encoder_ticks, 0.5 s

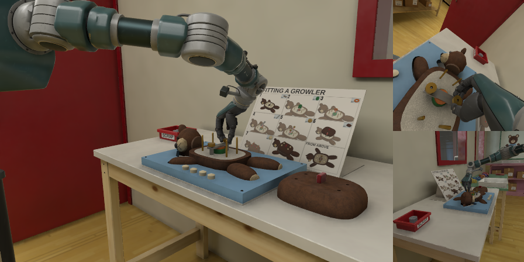R joints 72 67 -91 70 127 -60 -79, 531 -371 70, -3 -1 -100, 39 92 -2, 16, tips 16 31 124, 24 61 125, 6 64 124, -10 41 57, -21 41 52. Torso joints 752. Base. Camera -390 -808 308, 84 51 -20, 51 -86 -2
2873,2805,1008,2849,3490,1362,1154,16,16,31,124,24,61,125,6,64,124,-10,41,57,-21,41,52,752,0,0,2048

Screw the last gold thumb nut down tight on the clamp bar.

2954,2909,868,3085,3152,1690,1872,1,17,48,119,22,52,122,6,55,121,-10,43,56,-21,42,51,754,0,0,2048
